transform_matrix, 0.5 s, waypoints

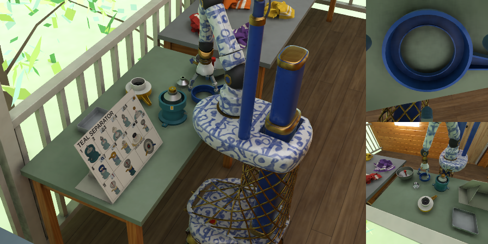R 334 -220 815, 0 -1 -100, -66 -75 0, 141, tips 0 -78 147, 68 39 147, -68 39 147. Base. Camera -616 1555 2242, 40 -66 -64, -85 -52 1
matrix: 0.753 -0.658 0.002 0.334 -0.658 -0.753 -0.007 -0.220 0.006 0.004 -1.000 0.815; gripper: 0.141; thumb: 0.000 -0.078 0.147; index: 0.068 0.039 0.147; middle: -0.068 0.039 0.147
base: 0.000 0.000 0.000

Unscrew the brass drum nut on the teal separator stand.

matrix: 0.497 -0.867 0.004 0.340 -0.867 -0.497 0.005 -0.199 -0.003 -0.006 -1.000 0.897; gripper: 0.104; thumb: 0.000 -0.063 0.146; index: 0.049 0.028 0.147; middle: -0.049 0.028 0.147
